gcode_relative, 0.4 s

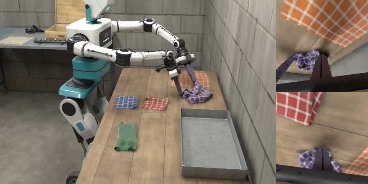R 643 -33 32, 34 10 -94, -28 96 0, 2. L 707 107 69, 48 -39 -79, 62 78 0, 2. Base. Camera 914 -1910 876, -25 88 -41, 96 28 0

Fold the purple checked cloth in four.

T1 G91 G1 X-3.4 Y-21.4 Z43.1 A0.5 B-1.9 C0.5 S5.1
T2 G91 G1 X-19.9 Y-0.1 Z33.4 A0.0 B-0.2 C3.3 S0.0
